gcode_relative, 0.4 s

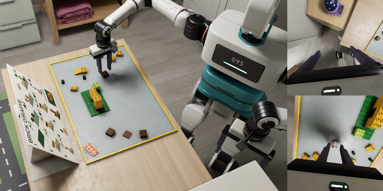R 267 -587 57, 0 0 -100, 94 -35 0, 42. L 475 180 285, 0 0 -100, 0 -100 0, 128. Base. Camera 1082 162 1193, -54 -33 -77, -58 81 6

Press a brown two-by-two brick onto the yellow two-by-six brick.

T1 G91 G1 X-0.4 Y0.1 Z-25.8
